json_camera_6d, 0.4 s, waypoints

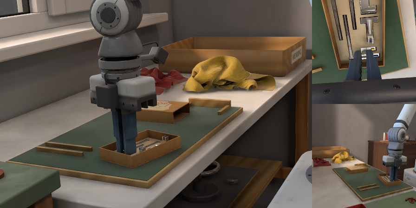R -50 72 881, 6 97 24, 74 12 -66, 8. Camera 321, -6 -97 -25
{"arm": {"position": [-0.050, 0.072, 0.881], "rotation": [0.666, -0.214, 0.715, 0.744, 0.119, -0.657], "gripper": 0.008}}

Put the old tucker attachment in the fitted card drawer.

{"arm": {"position": [-0.050, 0.071, 0.881], "rotation": [0.668, -0.217, 0.712, 0.742, 0.122, -0.659], "gripper": 0.012}}
